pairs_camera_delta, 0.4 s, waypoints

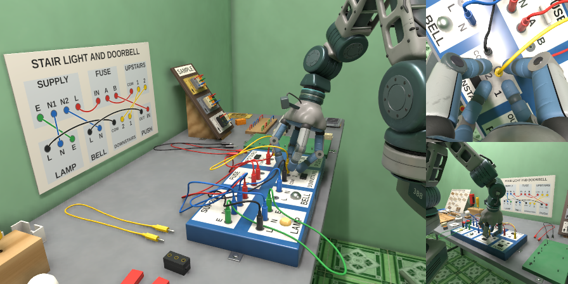R 197 54 801, -29 96 6, 9 -3 100, 26, tips 0 -23 158, 24 0 157, 0 23 158, -24 0 158. Base. Camera 396, -5 -94 -33

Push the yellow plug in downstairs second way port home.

position x=-8 y=-3 z=-3 rotation rx=+12.0 ry=-11.5 rz=-16.6 grip=+1 thumb thumb_x=+0 thumb_y=+1 thumb_z=+0 index index_x=-2 index_y=+0 index_z=+0 middle middle_x=+0 middle_y=+0 middle_z=+0 ring ring_x=+2 ring_y=+0 ring_z=+0 | base forward=+0 left=+0 turn_left=+0.0
